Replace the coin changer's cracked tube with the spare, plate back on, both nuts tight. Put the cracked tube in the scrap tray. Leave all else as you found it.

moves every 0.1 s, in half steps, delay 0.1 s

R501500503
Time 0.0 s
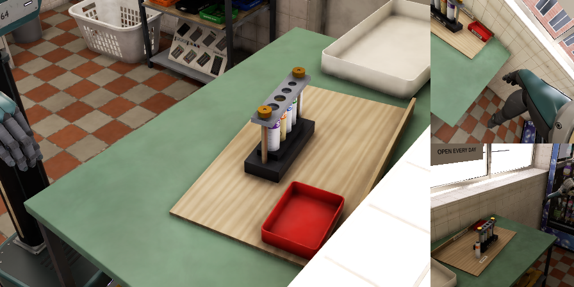C538 R405633429501600500586499449096t515488623i521606624m504606625r487607622l472604602e309548442

hold
Ri501500500r500489501l500498501
Ri502500500m501500500r500458494l502476507
Rm502500500r502437467l506446496
Rm502500500r503452448l507440467
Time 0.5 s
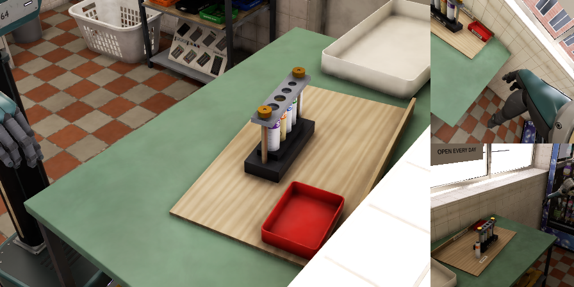C538 R405633429501600500586500449096t515488623i523605624m505606625r488560612l475574609e309549441

Ri501500500l505464455
Rl501491467
Rl500501485
Ri500498501r500500495
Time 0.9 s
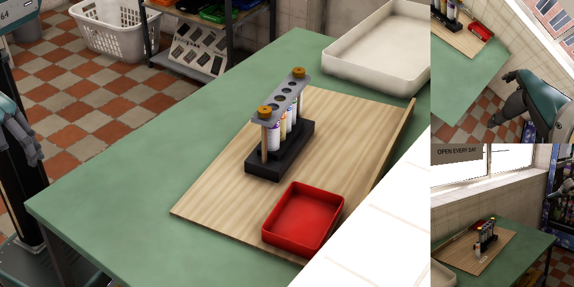C538 R405633429501600500586499449096t515488623i524605624m506606625r490540570l479538562e309549441

R499496504t500506501i500491501m500494500l500501497
R499492504t500511501i500486501m500488500
R498492503t500511501i500488500m500488500
Rt500512500i500490500m500488500
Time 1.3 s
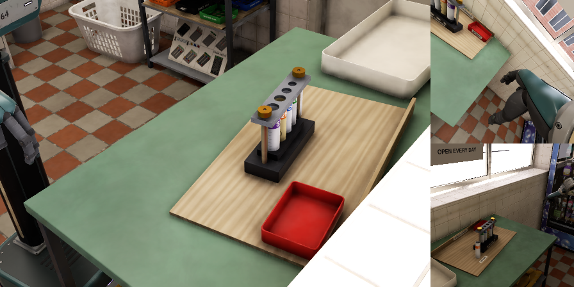C538 R405632429501600500586500449084t515496624i524593626m506597625r490540566l478539559e309548442

R501498503t500512500i500489500m500488500
Rt500512500i500489500m500488500
Rt500512500i500489500m500488500
Rt500511500i500495500m500490500
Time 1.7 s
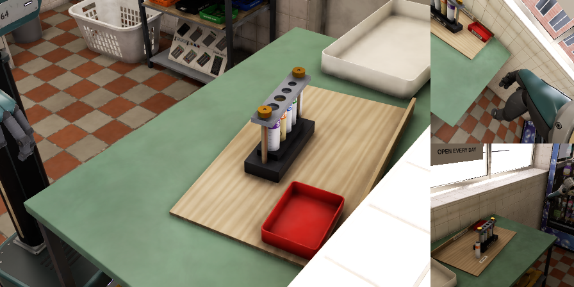C538 R405632429501600500586500449055t515511624i524579626m506582625r490540566l478539559e309548442

Rt500503500i500495500m500495500
R499498504t500502500m500497500
R498498506
Rt500509499i500495499m500495499r500501499l501500499
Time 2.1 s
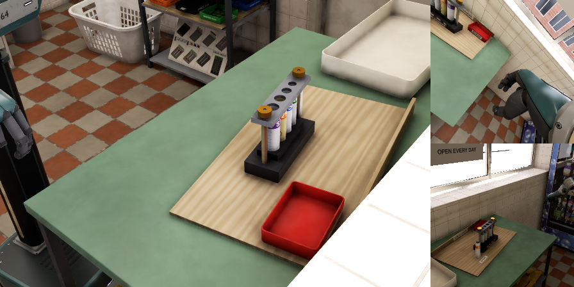C538 R405632429501600500586499449041t515518624i524573626m506574625r490540566l478539559e309548442

Rt500502500i500500499m500499500r500501500l501500500
Ri500502500
hold
Rt500499500 B500500501
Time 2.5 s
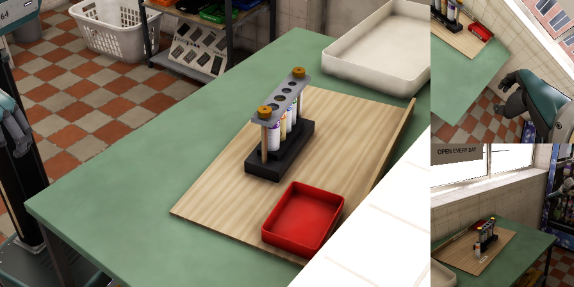C538 R405632430501600500586499449038t515520624i524573625m506573625r490541566l479539559e309548442

Rr500499500 B501501508
B503503522
B504505538
B506507552
B507509563
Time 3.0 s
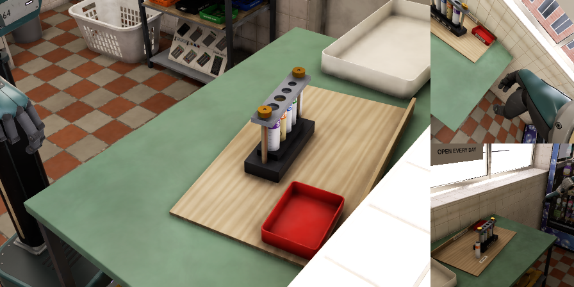C538 R412632433501600500588499453038t515520624i524574625m506573625r490540566l479539559e316548440

B508510572
B508511578
B509511580
B509511579
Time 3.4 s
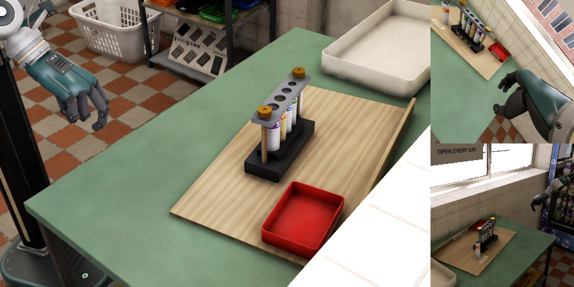C538 R438632448501600501596500471038t515520624i524574625m506573625r490540566l479539559e341548437

B508510575
B507509568
B507508559
B506506547
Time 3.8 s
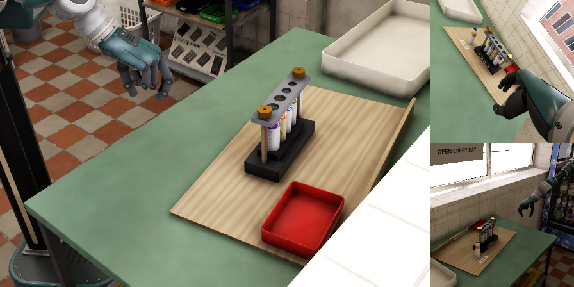C538 R464632473500600501600500494038t515520624i524574625m506573625r490540566l479539559e375548441

B504505533
B501502517
hold
hold
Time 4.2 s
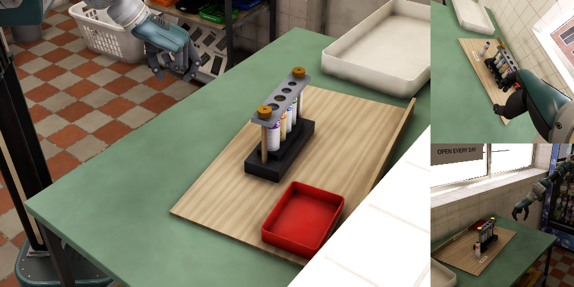C538 R472632484500600501600500502038t515520624i524574625m506573625r490540566l479539559e383548443

hold
hold
hold
hold
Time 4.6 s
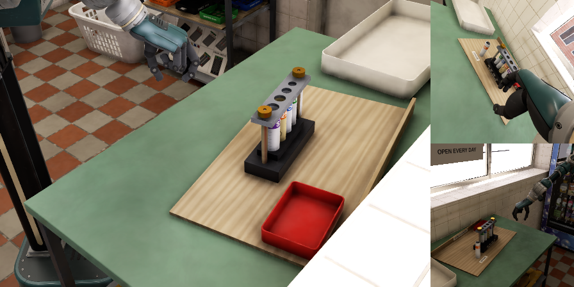C538 R471632483500600501600500502038t515520624i524574625m506573625r490540566l479539559e383548443

hold
hold
R499498502
R503496495499502497500e494510494
R512490482499506494500e490522486
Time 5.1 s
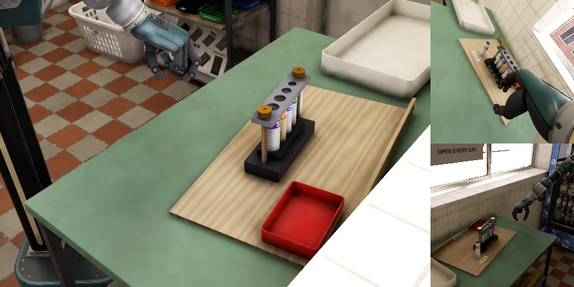C538 R472632483501600501600499502038t515520624i524574625m506573625r490540566l479539559e383548443

R520486465498510492500e485536478
R528482454497512491500e483548472
R533480443498514489500e480564468
R537478433497518486500e481578466
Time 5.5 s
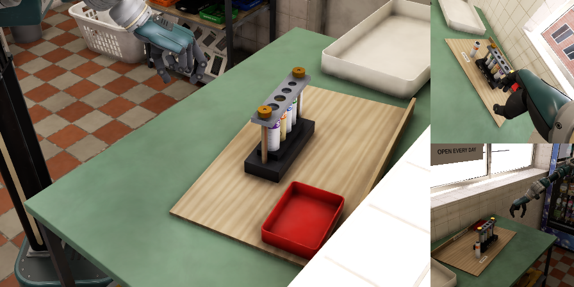C538 R477629475506600499600494495038t515520624i524574625m506573625r490540566l479539559e381554439

R538480427499522487500e489590466
R541484426499522490500e498600467
R544492429500522493500e513608473
R546500437501522496500e528612480
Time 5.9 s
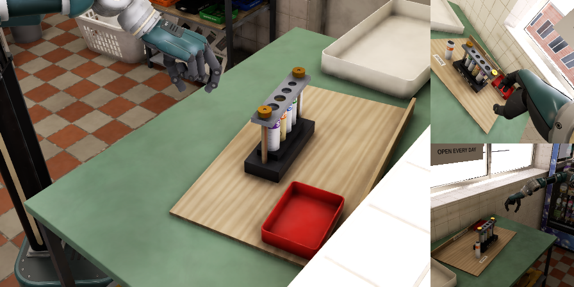C538 R486625458514599498597486479038t515520624i524574625m506573625r490540566l479539559e380577431

R548504448502522497500e542610487
R550508464503520499500e557610497
R554512480504516505500e569598507
R557512497504512508500e582586518
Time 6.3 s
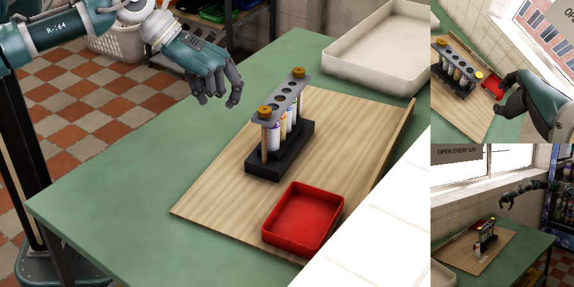C538 R496627450515599498593486467038t515520624i524574625m506573625r490540566l479539559e387594430

R556506513503508509500e584568524
R553504525501504510500e587554531
R549496535501502510500
R546492540501502510500
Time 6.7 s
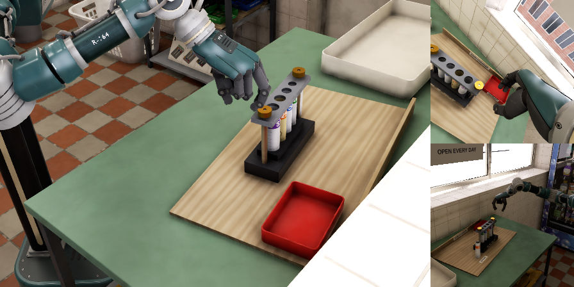C538 R507628452508600500592493462038t515520624i524574625m506573625r490540566l479539559e404609435

R539488540499500509500
R531486537498498506500
R522488531498498506500
R513490523
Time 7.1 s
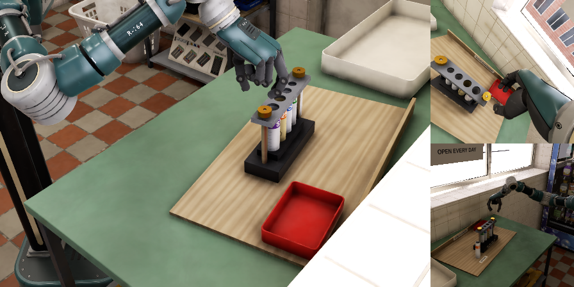C538 R515626460501600500593499462038t515520624i524574625m506573625r490540566l479539559e421613443

R506494516
R500496507500500500500
R498498503
hold
hold
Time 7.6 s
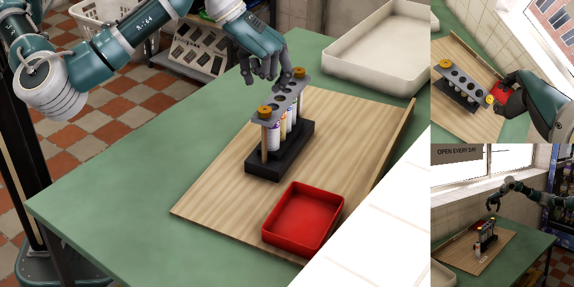C538 R516625462500600500593500463038t515520624i524574625m506573625r490540566l479539559e423613444

R499506502500502500500
R501512503500506500500
R501520503500512500500
R501524503498516499500
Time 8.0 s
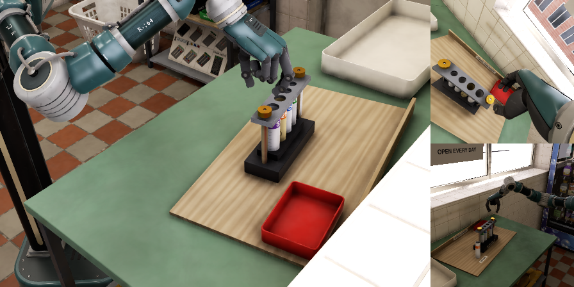C538 R516627462500600500592500460038t515520624i524574625m506573625r490540566l479539559e423614444

R499532504498518499500
R499534504498520499500
R499532504500520500500
R499526504500516500500
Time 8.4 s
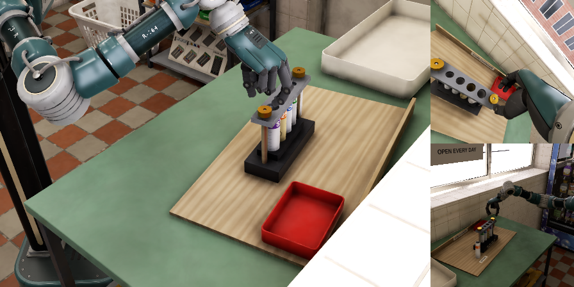C538 R517634462500600500586500448038t515520624i524574625m506573625r490540566l479539559e423616445

R499526502500510500500
R497528501t500503500i500497500m500497500
R497526501t500508500i500492500m500495500
R496518502t500505500i500495500m500495500
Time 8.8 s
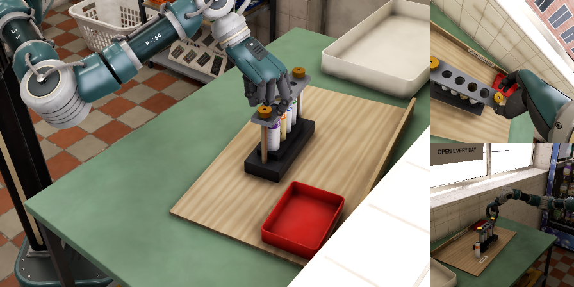C538 R517640462500600500582500443034t515522624i524572625m506571625r490540566l479539559e424619446

R498510503t500504500i500495500m500495500
Rt500499500i500498500m500498500
Rt500504499i500497499m500499499
Rt501511497i499496498m500497498r500500497l500500498
Rt501518495i499492498m500493497
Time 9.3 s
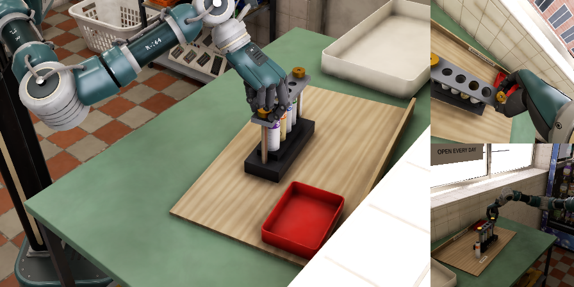C538 R517642462500600500582500443024t515526624i524564625m506566625r490540566l479539559e423620446

Rm500493498r500500497l500500497
Rr500500497
R497496501500490500500r500500497l501501498
R497496501500472500500r500500497l501501498
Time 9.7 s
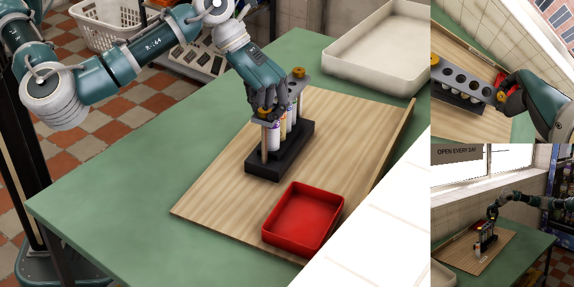C538 R517642462500600500582500443021t515528624i523563625m506564624r490540562l479539556e423620446

R497498501500444500500r500500497l500501498
R496498502500418500500
R496498502502400501500r500501498l500500498
R496498502503394499500
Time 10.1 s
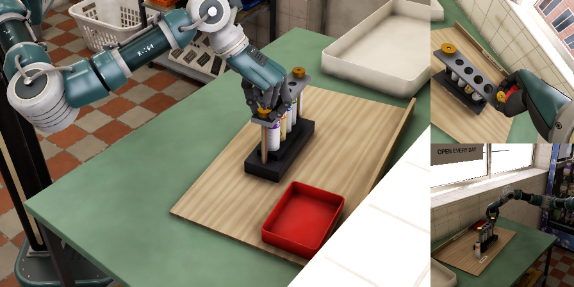C538 R517642462500600500597500474020t516528624i523563625m506564624r491540559l479541554e418618443

R496498502503392499500i499493498r499501498l500501498
R496498502503392499500
R498498503503402499500t500507498i499496499m500497499
R498498503503422499500t500499500i500499500m500499500r501500501l500499501
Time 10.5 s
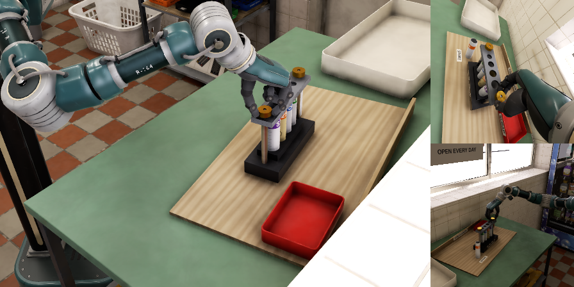C538 R517642462499600500589501545020t516529624i524564625m506565625r490541557l478541552e419617443

R498498503501464498500t500499500i500501500m500501500
R496498502500516500500t499499500i500502500m500502500
R496498499497562501500t499499500i500503500m500503500
R497498501497590501500t499498500i500503500m500503500
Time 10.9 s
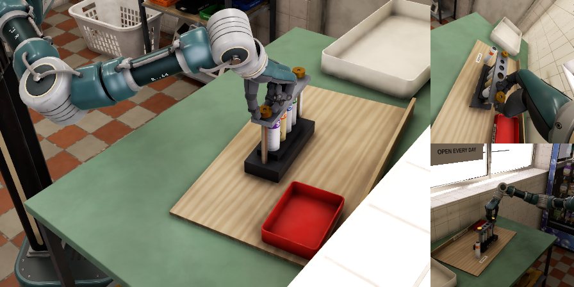C538 R517642462500600500577500563025t516526624i524566625m506566625r491541558l478540552e421617444

R498498503498604499500i500502500m500502500
R498498503498610499500t500499500
R499500504498612499500i500502500m500501500r500500501l501500501
R501498503498616499500t500499500i500502500m500502500r499499504l500500503
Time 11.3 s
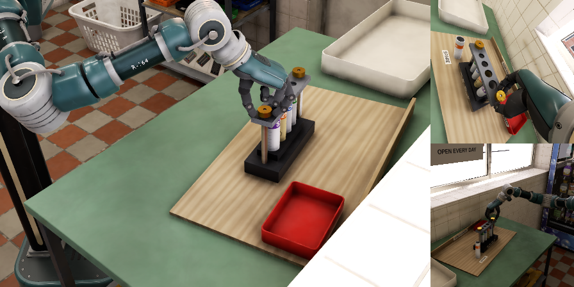C538 R516641462499600500600500498029t515524624i524568625m506569625r491541558l478540552e416617442

R499498504498618499500
R498496503498622499500i500501500r500499503l500500503
R498498503497616501500t500503500i500497500m500497500r500500505l501499505
R498498503499594502500t500504500i500496500m500496500
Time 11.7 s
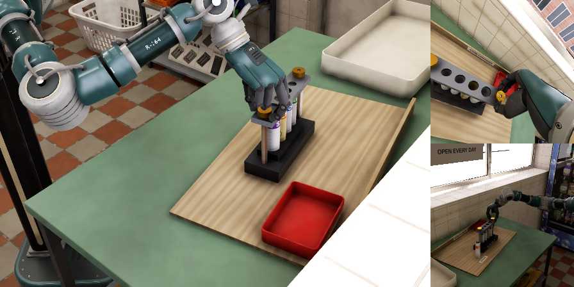C538 R517641462500600500575500433032t515523624i524570625m506571625r490540562l478540556e425620448

R498498503499570502500t500504500i500496500m500496500
R495498504499556502500t500503500i500496500m500496500e542492535
R497498505499554502500t500501500e536448511
R498498503499556502500t500505499m500498499r500501499l500500499e534404496
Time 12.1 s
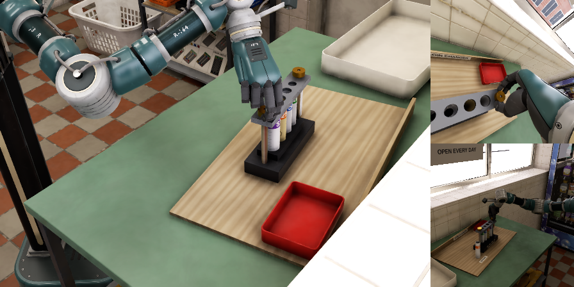C538 R517641462500600500524500403024t515527624i524566626m506566625r490540566l479539560e438618458

R497498501499560502500t501511497i499494498m500495498r500500497l500500497e532390499
R496496499498536499500t501515496i499493498m500492497e517412497
R496496499500490500500i499493498m500493498r500500497l501500497
R496496499501438498500t502515496i499491497m500492497r500500497
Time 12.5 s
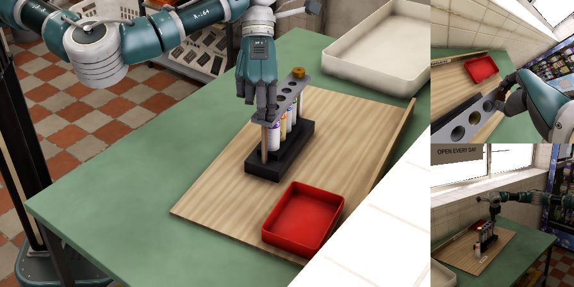C538 R517642462500600500494500400020t515530624i524565625m506566625r490540563l479539557e442603457

R496496499503404499500r500500497l501501498
R497496501502386501500i498492498r500500497l500500498e417492433
R497498501502378501500r500500497l500500498
R499498502500378500500
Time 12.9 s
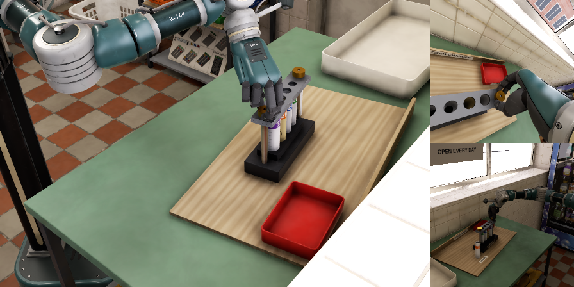C538 R517642462499600500557501418020t516529624i524564625m507564624r491540560l479540554e426600444

R499498502501380498500m499494498r500501498l500501498
R499498502501386498500
R499498502501394498500
R499498502501402498500t499515495r499501499l500501499
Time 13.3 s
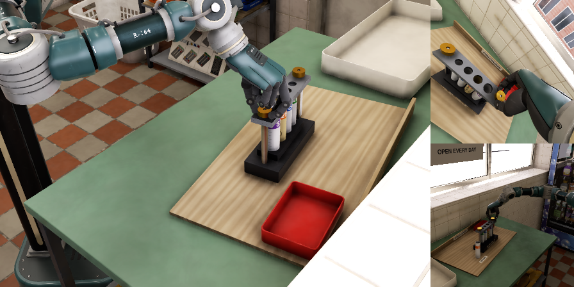C538 R516642462499600500597501474020t517530624i523565625m506565625r491540557l479541552e416600438

R499498502503406499500e500502500
R499498502503406499500
R499498502503408499500r500502499
R499498502501418498500
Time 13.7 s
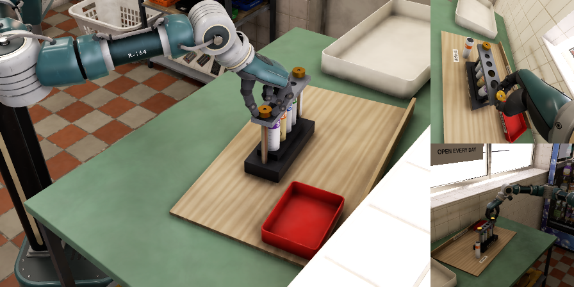C538 R516641462499600500592501539020t516530624i523565625m505565625r490541557l478542551e415600438

R498498503501434498500
R498498503501462498500
hold
hold
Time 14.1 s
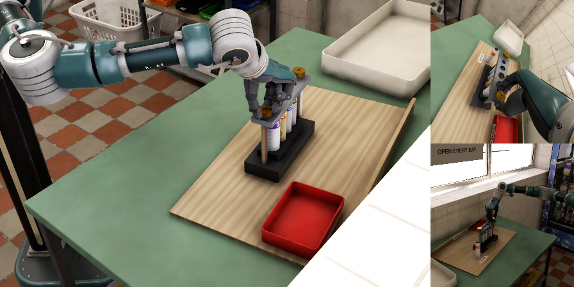C538 R517641462500600500566500575020t516529624i523564625m505564625r490543556l478542551e422602441

R498498503499502502500t499514496
R499498504499508502500t499506498i500497499m500498499
R501498503500528500500t501500500i500501500m500501500
R499498502498550499500t500499500e467486481
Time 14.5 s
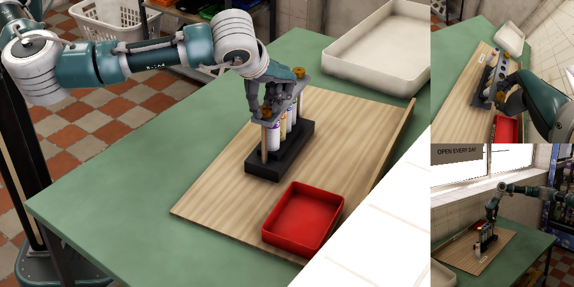C538 R517641462500600500567500574020t515529624i523564625m505564625r490543556l478542551e422602441

R497498501498572499500t501500500i500503500m500502500
R498498503498586499500t501499500i500502500m500503500
R498498503498592499500t501497500i500504500m500504500
R498498503498594499500i500503500
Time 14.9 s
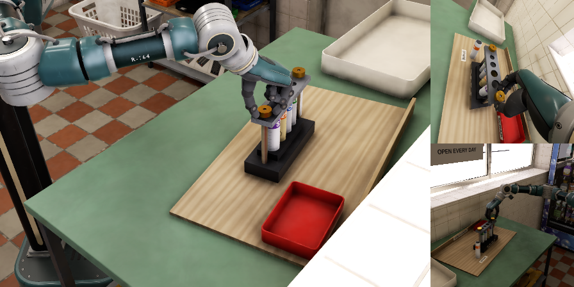C538 R517641462500600500592500538025t515526624i524567625m505567625r490543556l478542551e415599437

R499498502500594500500t500498500i500503500r500499502l500499501
R499498502500600500500r500498504e531514515
R499498502498610499500t499499500m501501500r500499503l500498505
R498498503498618499500r500499506l500499504
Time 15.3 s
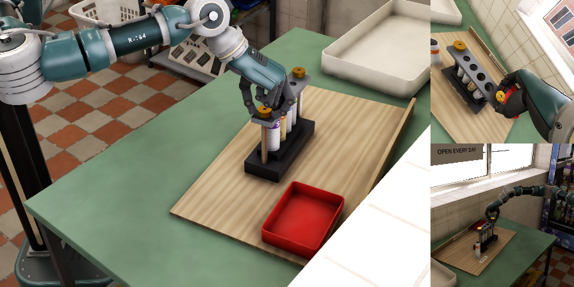C538 R517641462499600500597501475031t516524624i524571625m505570625r490542558l478541552e416599438

R498498503498620499500t499500500i500499500m501500501r500499507l501499506e581504548
R498498503497622501500t500504500i500495500m500496501
R499498502497622501500e591498569
R498498503499606502500t500504500i500495500m500494500
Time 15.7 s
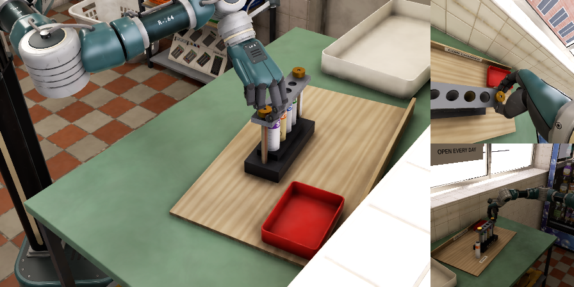C538 R517641462501600501548500412030t515524624i524569625m507569626r490540565l479539559e430601446

R496498502499584502500t500504500i500496500
R493498503499534502500t500504499i500498499m500497498
R494500501499480502500t501510497i499496498m499495497r500500497l500500498
R494500501501430503500t502515496i499493498m499491496
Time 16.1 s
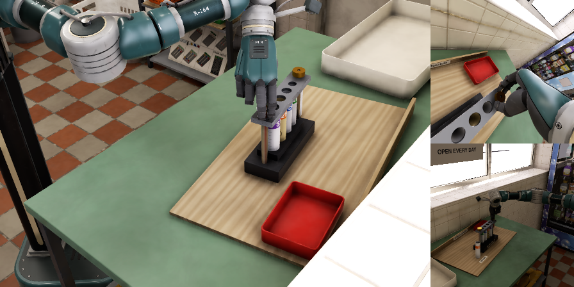C538 R517641462501600500494500400023t515528624i524565625m507566626r490540566l479539559e441602457

R496498499502400501500t501512497i499494499m500493498r500500497l501500497e432488439
R497498501502382501500t499514496i499494498r500500497
R497498501502378501500m500494498r500500497l501501498
R497500501502378501500r500500497l500501498
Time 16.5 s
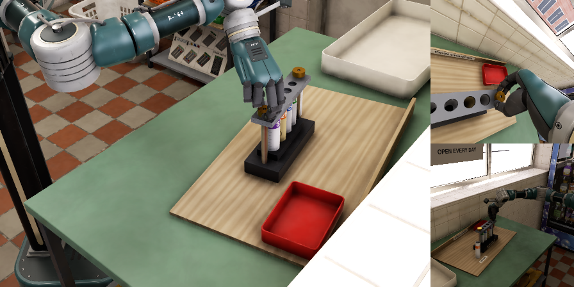C538 R517641462499600500560500420020t517529624i523564625m506564625r490540562l479539556e425600443

R497500501503380499500t498514496r500500497l500500498
R498500499503388499500l500500498
R498500499501396498500r500501497l500501498
R498500499501404498500e486498493
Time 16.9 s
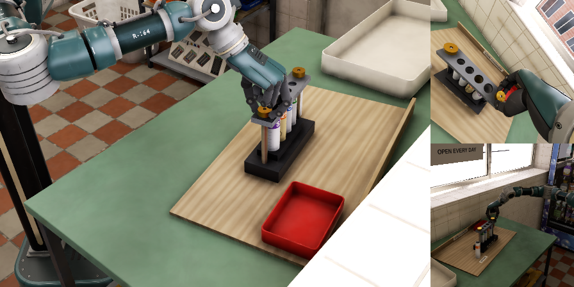C538 R517641462499600500599501486020t517529624i523564624m506564625r490540559l479540553e415600437

R498500499503406499500
R500498500503406499500t497514496r499501499l500501499
R499500502504410498500t498508498i500496499m500496499r500501500
R499500502504420498500t500501500i500499500m500499500r500499500l500500501
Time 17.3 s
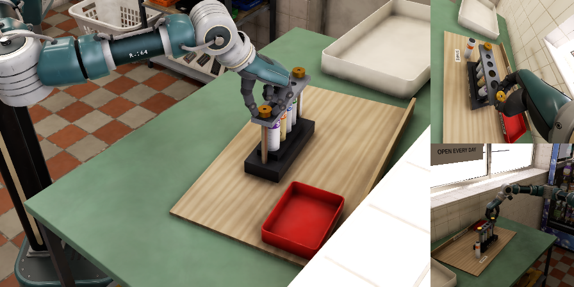C538 R516641462499600499591501541020t517529624i523564624m506564625r490541557l478541552e416600438

R499498502501450498500t500499500i500501500m500501500r500499500l500499501
R499500502500502500500t500499500i500502500m500502500
R499498502500550500500t499499500i500502500m500503500
R496498502498578499500t500498500i500503500m500503500e459484478
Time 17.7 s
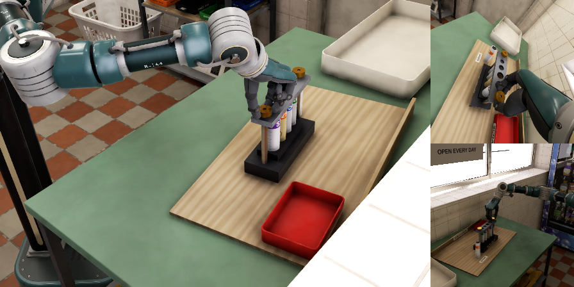C538 R517641462500600500573500568024t517526624i524566625m506565625r490541557l478541552e420602440

R496496502498588499500
R498496503498592499500t500498500m500503500r500500502l501500501
R501498503498594499500t499499500i500501500r500500504l500500503
R499500504498596499500t498499500i500502501r500499504l500499503
